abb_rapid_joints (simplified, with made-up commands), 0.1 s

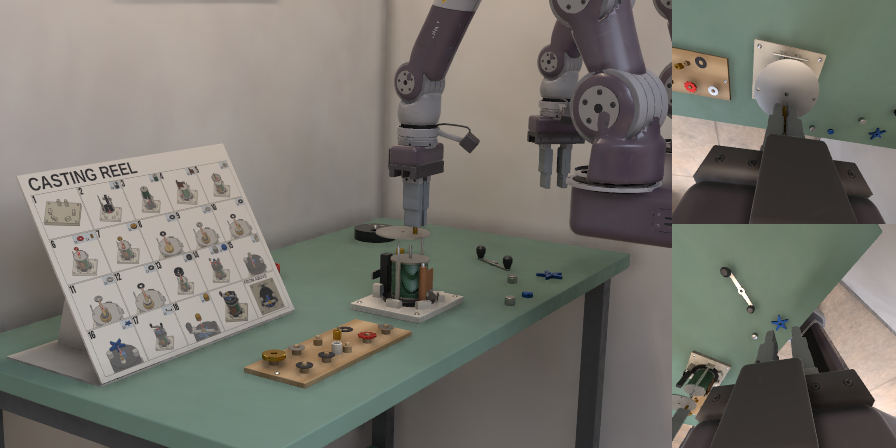R joints 11 10 22 127 1 22 33, 325 -241 1022, -1 1 -100, -71 -71 0, 23. L joints -9 19 28 104 -1 29 10, 408 133 1001, 0 0 -100, 0 -100 0, 7. Torso joints 790. Base. Camera -420 1584 1348, 55 -81 -21, -83 -56 1
T_ROB_R: MoveAbsJ [11.3,9.8,22.2,126.9,0.5,21.5,33.1], v10, fine, tool0;
T_ROB_R: g_MoveTo 22.8;
T_ROB_L: MoveAbsJ [-9.3,18.8,28.3,104.3,-0.5,28.6,9.9], v10, fine, tool0;
T_ROB_L: g_MoveTo 7.2;
Set_torso [790.1];
Set_base [0.0,0.0,0.0];

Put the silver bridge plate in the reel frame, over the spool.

T_ROB_L: MoveAbsJ [-9.7,17.5,29.4,106.5,-0.5,26.9,9.8], v100, fine, tool0;
T_ROB_L: g_MoveTo 5.7;
Set_base [0.1,0.2,0.0];
